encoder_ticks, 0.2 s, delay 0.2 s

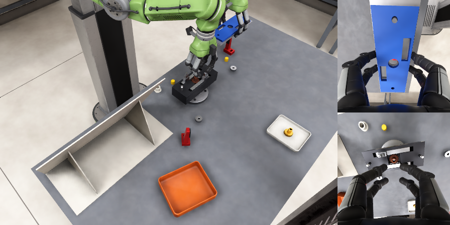R joints -22 7 49 50 129 136 69, 531 -15 153, 0 0 -100, 13 99 0, 26, tips 18 -21 147, 18 21 147, -18 21 146, -18 -21 147. L joints 6 -17 66 66 116 152 110, 473 238 180, 0 0 -100, -100 0 0, 69, tips 18 42 146, 18 -43 146, -18 -43 146, -18 42 146. Torso joints 847. Base. Camera 948 -607 828, -42 43 -80, 71 70 1
1796,2131,2604,2621,3516,3591,2832,26,18,-21,147,18,21,147,-18,21,146,-18,-21,147,2114,1850,2798,2799,3371,3781,3305,69,18,42,146,18,-43,146,-18,-43,146,-18,42,146,847,0,0,2048

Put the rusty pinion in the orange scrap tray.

1795,2146,2535,2634,3564,3519,2882,26,18,-22,147,18,22,147,-18,21,146,-18,-21,147,2114,1850,2801,2798,3369,3783,3303,54,18,3,134,18,13,124,-18,13,124,-18,-13,124,848,0,0,2048
